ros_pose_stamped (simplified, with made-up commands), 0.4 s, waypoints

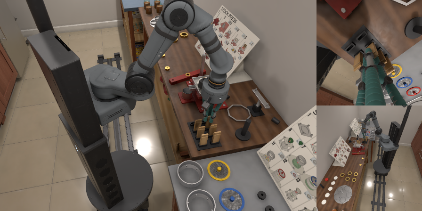R 355 -324 885, 0 0 -100, 90 -45 0, 14. Base. Camera -219 -708 1648, 42 55 -72, 79 -62 -1
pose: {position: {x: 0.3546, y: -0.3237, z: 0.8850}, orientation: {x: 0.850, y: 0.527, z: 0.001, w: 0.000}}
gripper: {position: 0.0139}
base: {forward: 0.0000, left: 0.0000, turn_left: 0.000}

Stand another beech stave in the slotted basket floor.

pose: {position: {x: 0.3491, y: -0.2341, z: 0.9401}, orientation: {x: 0.943, y: 0.332, z: -0.008, w: 0.011}}
gripper: {position: 0.0000}
base: {forward: 0.0000, left: 0.0001, turn_left: 0.000}
